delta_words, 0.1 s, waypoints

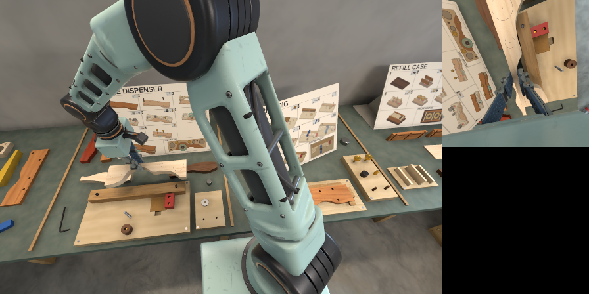R -281 528 348, 2 100 9, 7 9 -99, 16. Base. Camera 680, 0 78 62, 100 0 0

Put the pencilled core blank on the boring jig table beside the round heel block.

R left 37 down 10 near 36 tipnear 1 close 16 B500501500
